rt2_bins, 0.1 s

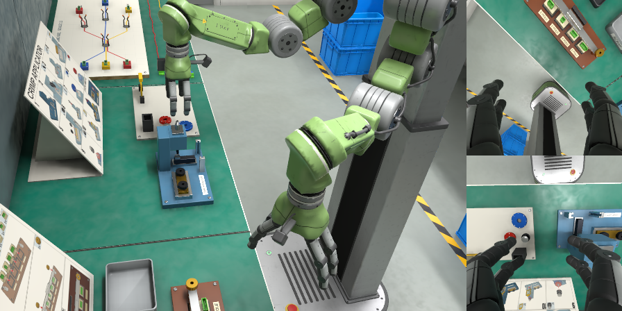R 490 -154 951, 0 1 -100, 4 100 1, 82, tips 18 -52 147, 18 46 146, -18 45 146, -18 -43 145. L 386 461 997, 0 0 -100, 65 -76 0, 126, tips 18 74 147, 18 -74 147, -18 -74 147, -18 74 147. Base. Camera 682 970 1681, -24 -74 -62, -96 26 7

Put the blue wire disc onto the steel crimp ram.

0 123 117 115 127 128 127 125 128 130 127 128 124 123 128 124 123 128 131 125 128 128 128 128 128 128 0 128 128 128 128 128 128 128 128 128 128 128 128 128 128 128
